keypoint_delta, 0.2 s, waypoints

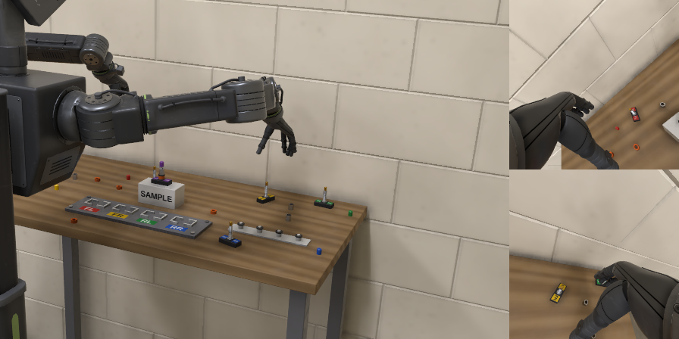R 81 530 1778, -19 98 4, 79 13 60, 81, tips 13 -10 103, 18 89 104, 3 90 105, -11 90 102, -24 88 86. L -371 449 1862, 0 100 0, -37 0 -93, 81, tips 13 10 103, 18 -89 104, 3 -90 105, -11 -90 102, -24 -88 86. Base. Camera 1567, 2 31 95, 100 -5 0

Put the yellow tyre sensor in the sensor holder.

R465475538550516480533493502t500500500i500500500m500500500r500500500l500500500 L500500500500500500500500500 B500500500
